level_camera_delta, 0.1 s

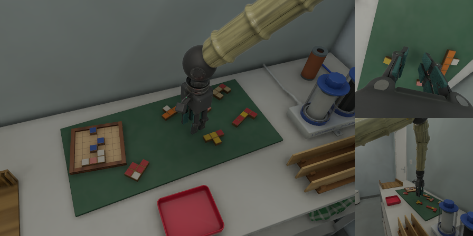R 57 662 534, -1 100 0, -57 0 82, 36. Camera 735, 1 77 64, 100 -1 0

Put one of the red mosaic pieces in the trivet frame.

R551499519500492499500
